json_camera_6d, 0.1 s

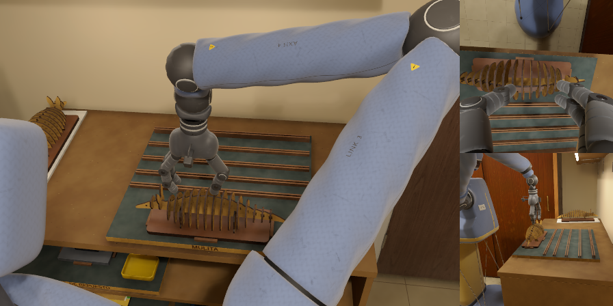R -87 78 1062, -5 76 65, -99 -14 9, 76, tips 0 -50 177, 15 48 178, -15 48 178. Base. Camera 905, -4 -76 -65
{"arm": {"position": [-0.087, 0.078, 1.062], "rotation": [-0.157, 0.640, -0.752, -0.987, -0.137, 0.089], "gripper": 0.076, "thumb": [0.000, -0.050, 0.177], "index": [0.015, 0.048, 0.178], "middle": [-0.015, 0.048, 0.178]}, "base": [0.000, 0.000, 0.000]}

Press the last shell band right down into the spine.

{"arm": {"position": [-0.087, 0.078, 1.061], "rotation": [-0.158, 0.639, -0.753, -0.986, -0.138, 0.089], "gripper": 0.082, "thumb": [0.000, -0.054, 0.177], "index": [0.015, 0.053, 0.179], "middle": [-0.015, 0.053, 0.178]}, "base": [0.000, 0.000, 0.000]}
